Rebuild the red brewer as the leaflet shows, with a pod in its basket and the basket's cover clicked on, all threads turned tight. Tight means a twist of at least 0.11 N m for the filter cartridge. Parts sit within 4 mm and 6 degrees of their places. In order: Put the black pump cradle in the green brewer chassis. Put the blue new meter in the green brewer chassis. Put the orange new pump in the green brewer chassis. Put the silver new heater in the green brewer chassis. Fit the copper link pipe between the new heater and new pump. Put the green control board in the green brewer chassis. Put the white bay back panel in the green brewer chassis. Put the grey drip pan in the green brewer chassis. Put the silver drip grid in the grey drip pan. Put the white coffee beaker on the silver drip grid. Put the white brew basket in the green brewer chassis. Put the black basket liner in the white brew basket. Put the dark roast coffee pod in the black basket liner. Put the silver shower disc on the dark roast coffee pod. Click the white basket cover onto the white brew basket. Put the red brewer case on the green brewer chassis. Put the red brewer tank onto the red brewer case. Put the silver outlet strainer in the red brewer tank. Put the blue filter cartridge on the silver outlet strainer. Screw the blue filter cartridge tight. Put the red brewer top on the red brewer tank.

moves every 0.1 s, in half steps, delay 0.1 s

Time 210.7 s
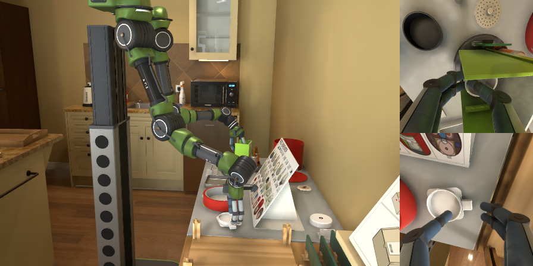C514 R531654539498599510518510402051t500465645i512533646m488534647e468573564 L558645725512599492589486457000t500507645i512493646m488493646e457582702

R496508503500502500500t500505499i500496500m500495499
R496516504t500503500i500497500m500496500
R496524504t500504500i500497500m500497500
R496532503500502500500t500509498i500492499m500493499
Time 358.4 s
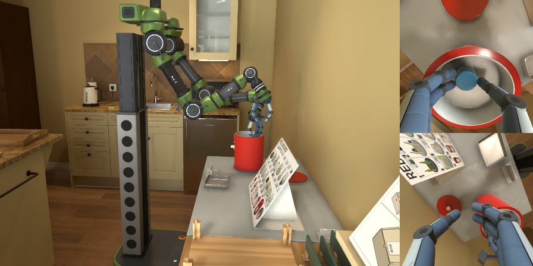C514 R580587672501600500417501555020t500481646i512518647m488518647e490575679 L579619716500600501438501421038t500529645i512473646m488473646e509568764

L497498501498362499500
L497498501498360499500
L497498501498360499500
L497498501498360499500t500500499
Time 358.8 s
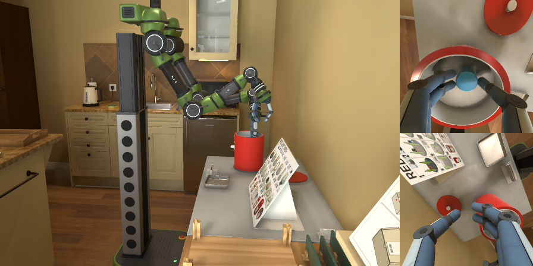C514 R580587672501600500417501555020t500481646i512518647m488518647e490575679 L579619716500600501502501400039t500529645i512473646m488473646e500574768

L498498499499374497500
L498498499499414497500
L499498497499456497500
Lt500500501i500499500m500499500
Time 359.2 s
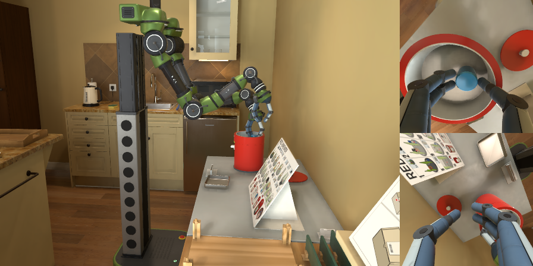C514 R580587672501600500417501555020t500481646i512518647m488518647e490575679 L579619716499600500569501428039t500529644i512473646m488473646e491578768

hold
hold
Lt500499500i500501500m500501500
Lt500495500i500505500m500505500
hold
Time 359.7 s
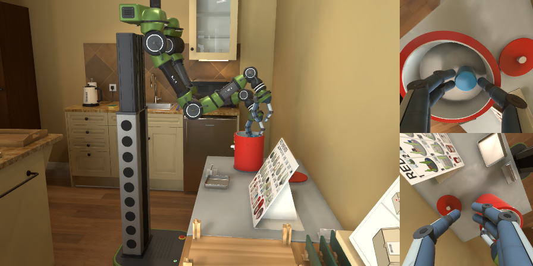C514 R580587672501600500417501555020t500481646i512518647m488518647e490575679 L579619716500600500572500430040t500529645i512472646m488472646e491578768

L497498501t500495500i500505500m500505500
Lt500499500i500501500m500501500
Lt500495498i500503499m500503499
Lt500491497i500506498m500506498
Lt500490497i500507498m500507498
Lt500490497i500508498m500508498
L497498501500530500500
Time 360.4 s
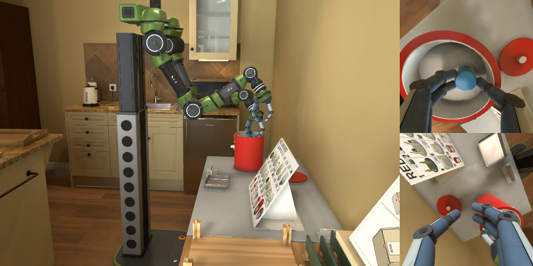C514 R580587672501600500417501555020t500481646i512518647m488518647e490575679 L579619716500600500572500430032t500525645i512476646m488476646e491578768

L496498503500574500500
L497498501500612500500
L497498501498632499500
L497498501498638499500
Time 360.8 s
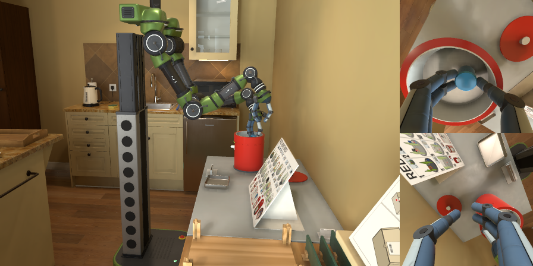C514 R580587672501600500417501555020t500481646i512518647m488518647e490575679 L579619716500600501538501407032t500525645i512476646m488476646e494577768

L497498501497638501500
L497498501499638502500
L497498501499638502500
L497496501499608502500
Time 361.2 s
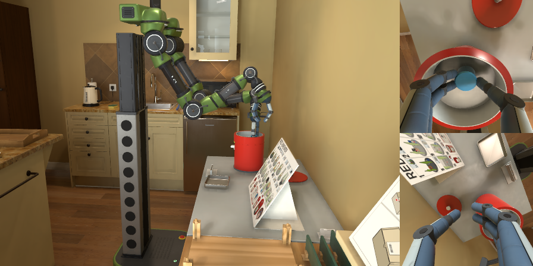C514 R580587672501600500417501555020t500481646i512518647m488518647e490575679 L579619716501600501460502408032t500525645i512476646m488476646e504571766

L497496501498564504500
hold
L497496501499508502500
hold
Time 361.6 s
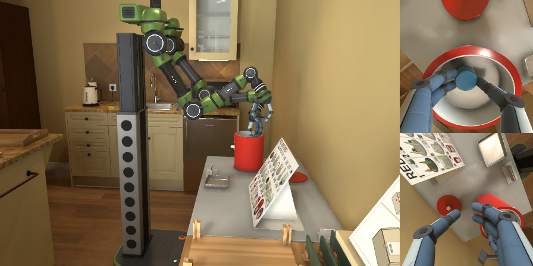C514 R580587672501600500417501555020t500481646i512518647m488518647e490575679 L579619716500600500429500429032t500525645i512476646m488476646e511566763

hold
L497498501
L497498501t500494499i500505499m500505499
L497496501t500499500i500501500m500501500
Lt500501500i500499500m500499500
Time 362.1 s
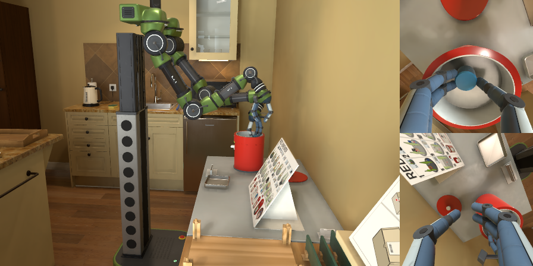C514 R580587672501600500417501555020t500481646i512518647m488518647e490575679 L579619716500600500429500430034t500526645i512475647m488476647e511566763

Lt500502500i500497500m500497500
L497498501500486500500t500502500
L497500501501446498500
L499502502501402498500i500498500m500498500
L497500501500374500500
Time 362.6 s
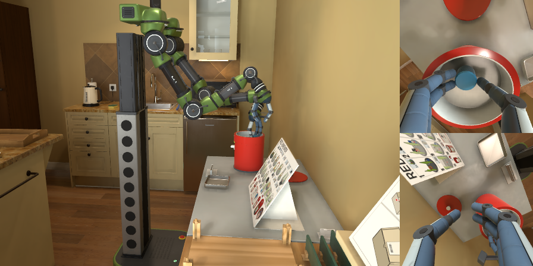C514 R580587672501600500417501555020t500481646i512518647m488518647e490575679 L579619716500600500436500424038t500528645i512473647m488473647e510567764

L497498501498362499500
L497498501498358499500
L497498501498358499500
L497498501498358499500
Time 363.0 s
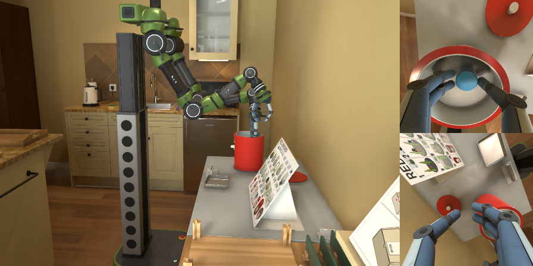C514 R580587672501600500417501555020t500481646i512518647m488518647e490575679 L579619716500600501516501401040t500529645i512472647m488472647e497576768

L498498499499372497500
L499498497499412497500
L499498497
L498498499
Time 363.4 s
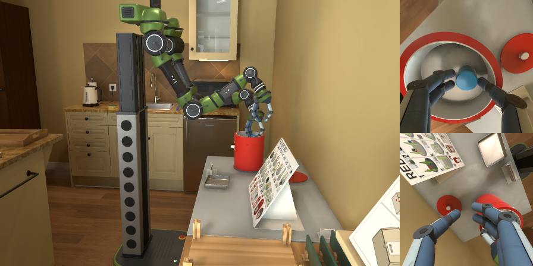C514 R580587672501600500417501555020t500481646i512518647m488518647e490575679 L579619716499600501571501429040t500529645i512472647m488472647e491578768

Lt500501500
hold
Lt500498500i500502500m500502500
Lt500495500i500505500m500505500
Li500505500m500505500
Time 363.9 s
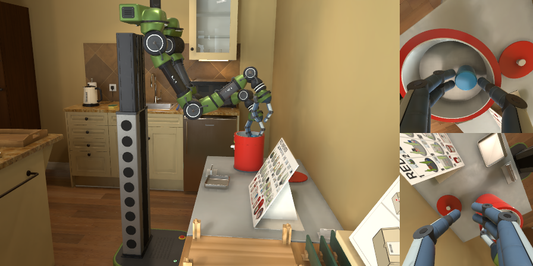C514 R580587672501600500417501555020t500481646i512518647m488518647e490575679 L579619716500600500575501434037t500528645i512473647m488473647e491578768

Lt500495500i500505500m500505500
Lt500501500i500500499m500505500
Lt500496499i500503499m500502499
Lt500492497i500506498m500505498
Lt500491497
Lt500493498
L497498501500532500500
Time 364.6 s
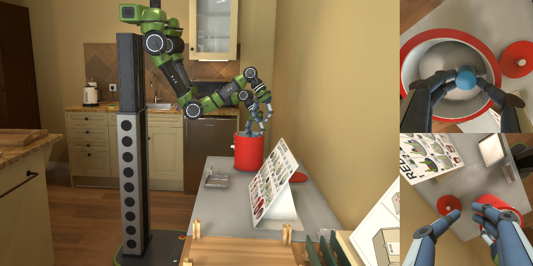C514 R580587672501600500417501555020t500481646i512518647m488518647e490575679 L579619716500600500575501434033t500525645i512475646m488476646e491578768

L496498503500574500500
L497498501500612500500
L497498501498632499500t500493499i500506499m500505499
L497498501497640501500t500491498i500507499m500506499
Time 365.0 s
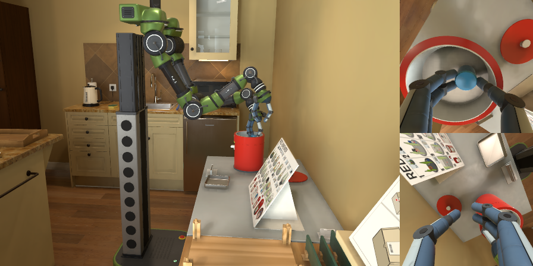C514 R580587672501600500417501555020t500481646i512518647m488518647e490575679 L579619716500600502533502406033t500525645i512475646m488476646e496576768

L499498502497640501500i500508498m500507498
L500498500497640501500t500490497
L498498499497640501500
L498496499497610501500
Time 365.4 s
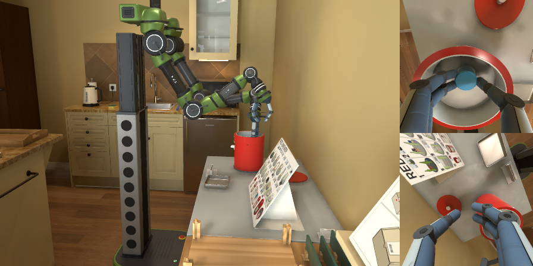C514 R580587672501600500417501555020t500481646i512518647m488518647e490575679 L579619716501600501455501411032t500525645i512475646m488477646e507570765

L496496500498566504500
hold
hold
hold
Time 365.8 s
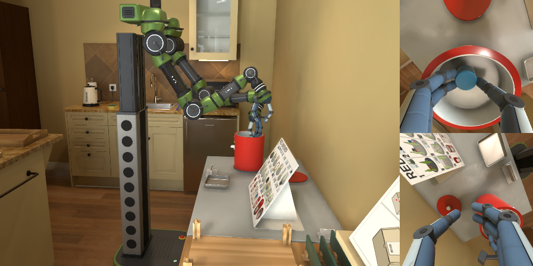C514 R580587672501600500417501555020t500481646i512518647m488518647e490575679 L579619716500600500432500427032t500525645i512475646m488477646e511566763

hold
hold
hold
L500496500
hold
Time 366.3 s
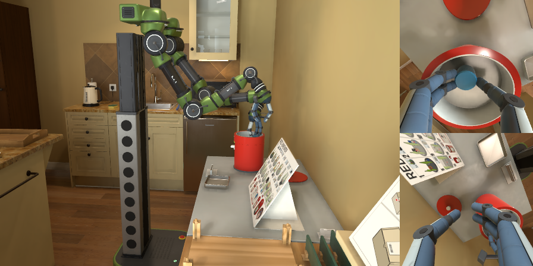C514 R580587672501600500417501555020t500481646i512518647m488518647e490575679 L579619716500600500431500427032t500525645i512475646m488477646e511566763

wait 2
L497496501t500494499i500505499m500505499
L497494501t500499500i500501500m500501500
L500496500t500501500i500499500m500499500
L500498500501494498500t500502500i500497500m500497500
L500498500501468498500t500502500i500497500m500497500
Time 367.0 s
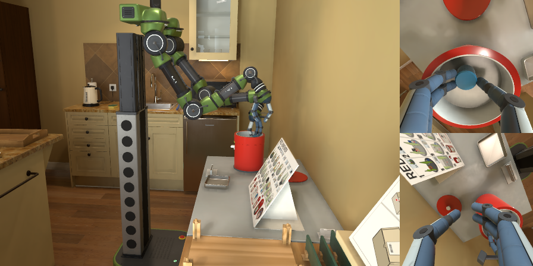C514 R580587672501600500417501555020t500481646i512518647m488518647e490575679 L579619716500600500432500427035t500527646i512474647m488475647e511566763

L498500499500438500500
L498500499500416500500
L497500501498406499500
L497498501498402499500t500501500m500499500
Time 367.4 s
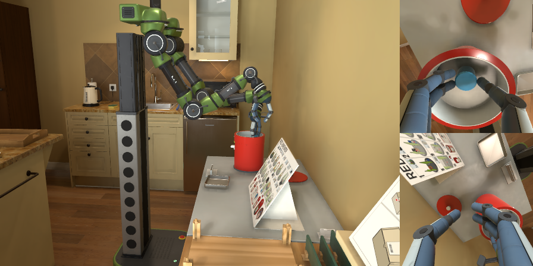C514 R580587672501600500417501555020t500481646i512518647m488518647e490575679 L579619716500600501467501406039t500528646i512472647m488473647e506570766

L497498501498406499500
L497498501498432499500m500499500
Lm500499500
hold
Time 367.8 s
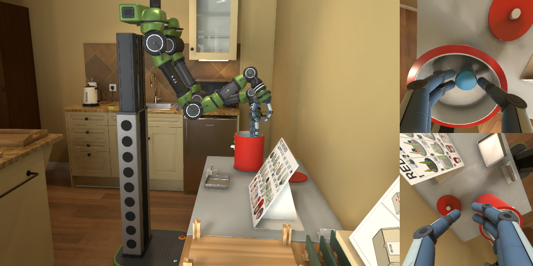C514 R580587672501600500417501555020t500481646i512518647m488518647e490575679 L579619716500600500507500400040t500529646i512472647m488472647e500574768

hold
hold
hold
hold
hold
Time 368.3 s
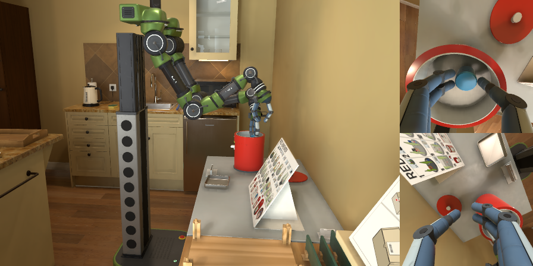C514 R580587672501600500417501555020t500481646i512518647m488518647e490575679 L579619716500600500510500400040t500529646i512472647m488472647e499575768

L497500501
hold
L497500501
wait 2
Lt500495500i500505500m500505500
hold
Lt500495500i500505500m500505500
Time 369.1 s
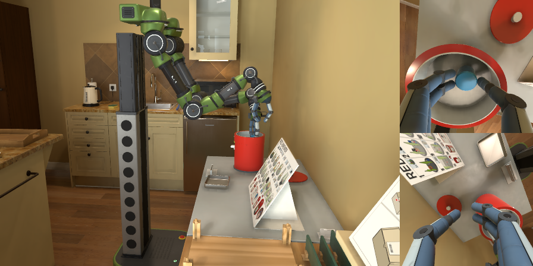C514 R580587672501600500417501555020t500481646i512518647m488518647e490575679 L579619716500600500510500400035t500527646i512474647m488475647e499575768

Lt500499500i500501500m500501500
Lt500495499i500503499m500503499
Lt500492497i500506498m500506498
Lt500489497i500508498m500508498
hold
L497498501500524500500t500490497i500508498
L497498501500568500500
L496498503500608500500
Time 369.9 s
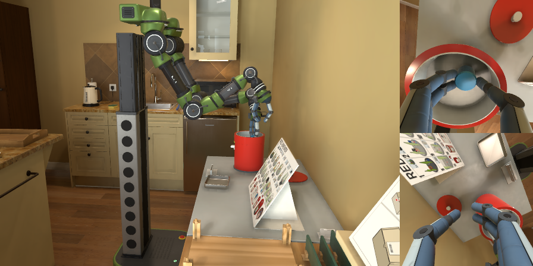C514 R580587672501600500417501555020t500481646i512518647m488518647e490575679 L579619716500600500507500400033t500525645i512475647m488476646e499575768

L496498503500632500500
L496498500500616500500
L496496500499574502500
L496496500499534502500
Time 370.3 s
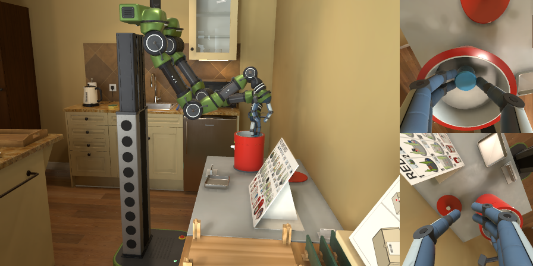C514 R580587672501600500417501555020t500481646i512518647m488518647e490575679 L579619716501600500441501420032t500525645i512475647m488476647e510567764

hold
hold
hold
hold
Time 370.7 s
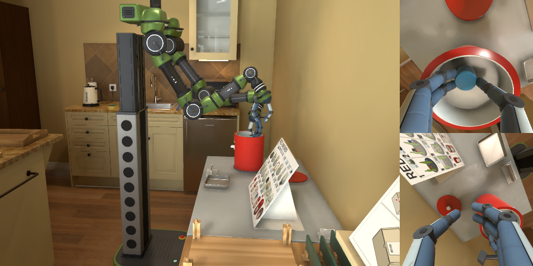C514 R580587672501600500417501555020t500481646i512518647m488518647e490575679 L579619716500600500434500425032t500525645i512475647m488476647e510566763

hold
hold
L499496502
hold
L499496502
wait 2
Lt500495499i500504499m500504499
Lt500501500i500501500m500501500
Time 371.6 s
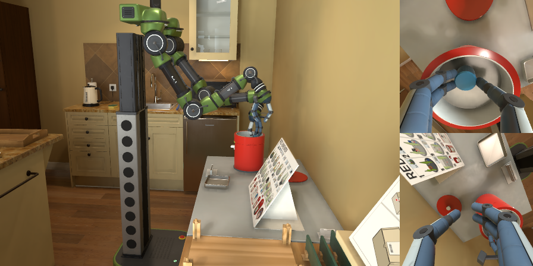C514 R580587672501600500417501555020t500481646i512518647m488518647e490575679 L579619716500600500434500425033t500525645i512475647m488476647e511566763

Lt500501500i500498500m500498500
L497498501500494500500t500502500i500497500m500497500
L498498499500468500500t500502500i500497500m500497500
L497498501500440500500
L497500501500416500500m500498500
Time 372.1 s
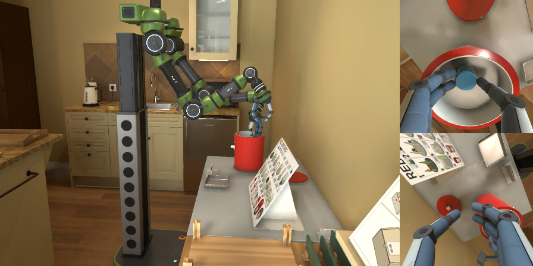C514 R580587672501600500417501555020t500481646i512518647m488518647e490575679 L579619716500600500441500419039t500528645i512472647m488473647e509568764

L499498502500406500500t500501500
L497498501498404499500
L497498501498408499500
L497500501499434497500
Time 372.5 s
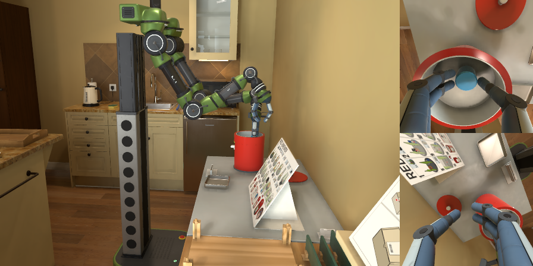C514 R580587672501600500417501555020t500481646i512518647m488518647e490575679 L579619716499600501483501401041t500529645i512472647m488471647e503572767

L498498499
hold
hold
L497500501500500500500
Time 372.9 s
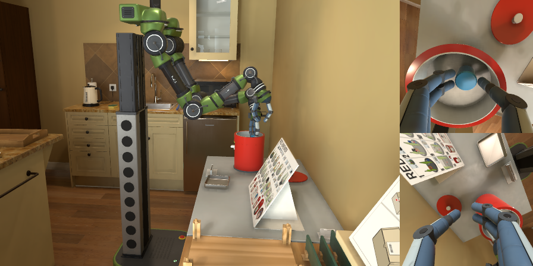C514 R580587672501600500417501555020t500481646i512518647m488518647e490575679 L579619716500600500512500401041t500529645i512472647m488471647e498575768

hold
Lt500495500i500505500m500505500
hold
Lt500495500i500505500m500505500
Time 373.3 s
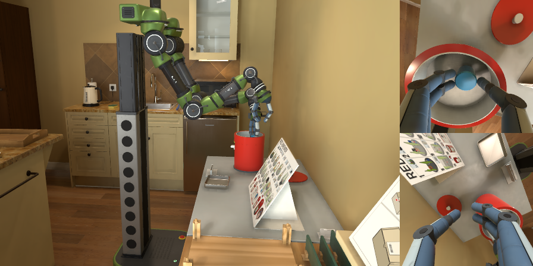C514 R580587672501600500417501555020t500481646i512518647m488518647e490575679 L579619716500600500512500401037t500527646i512474647m488473647e498575768

Lt500501500i500501500m500505500
Lt500497499i500503499m500502499
Lt500491497i500507498m500506498
Lt500486496i500510497m500509497
Lt500486496i500511497m500510497
L497498501500516500500
L497498501500546500500
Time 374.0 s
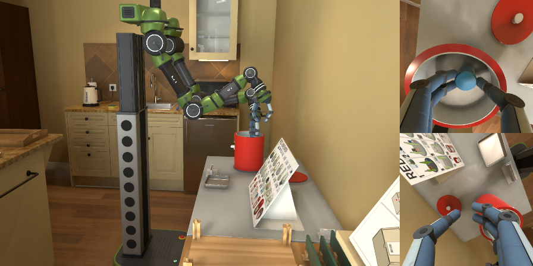C514 R580587672501600500417501555020t500481646i512518647m488518647e490575679 L579619716500600500512500401032t500525645i512476647m488476646e498575768

L497498501500574500500
L497498501500590500500
L496498503500596500500
L496498503499598502500
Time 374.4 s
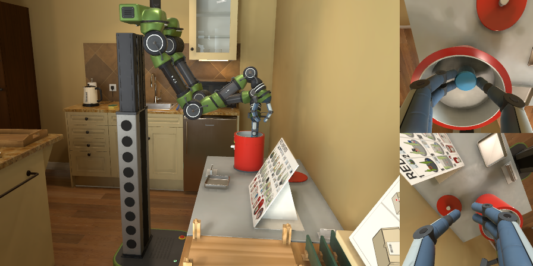C514 R580587672501600500417501555020t500481646i512518647m488518647e490575679 L579619716501600501472501404032t500525645i512476647m488476646e503572767

L497496501499582502500
L497496501499552502500
hold
hold
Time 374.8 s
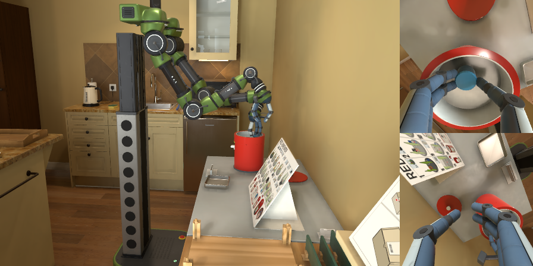C514 R580587672501600500417501555020t500481646i512518647m488518647e490575679 L579619716500600500435500424032t500525645i512476647m488477646e510566763

hold
hold
L498498504500514500500
L498498504500526500500
L499498502500526500500
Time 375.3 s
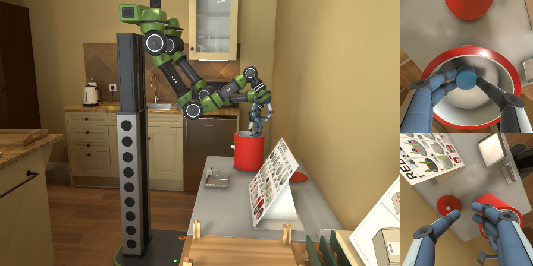C514 R580587672501600500417501555020t500481646i512518647m488518647e490575679 L579619716500600500433500426032t500525645i512476647m488477646e511566763

L499496502
Lm500507498
hold
hold
